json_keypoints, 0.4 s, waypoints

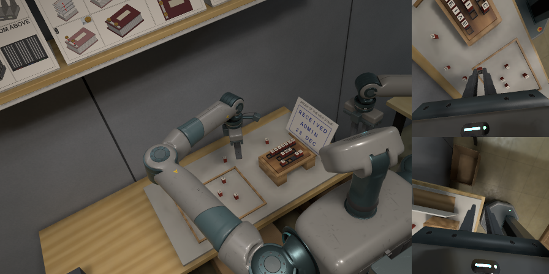R 396 -389 959, -1 0 -100, -100 -10 1, 28. L 610 20 962, 0 0 -100, -90 44 0, 15. Base. Camera -229 418 1968, 69 -23 -69, -46 -87 -17
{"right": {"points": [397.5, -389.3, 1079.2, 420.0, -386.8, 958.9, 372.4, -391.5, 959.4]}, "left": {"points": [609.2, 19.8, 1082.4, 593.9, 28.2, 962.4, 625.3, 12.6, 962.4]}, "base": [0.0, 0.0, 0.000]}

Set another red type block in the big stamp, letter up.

{"right": {"points": [396.6, -389.4, 1079.3, 419.3, -386.8, 959.1, 371.7, -391.5, 959.5]}, "left": {"points": [570.6, -86.5, 1073.9, 555.9, -86.2, 953.9, 584.7, -86.2, 953.9]}, "base": [0.1, -0.8, 0.000]}
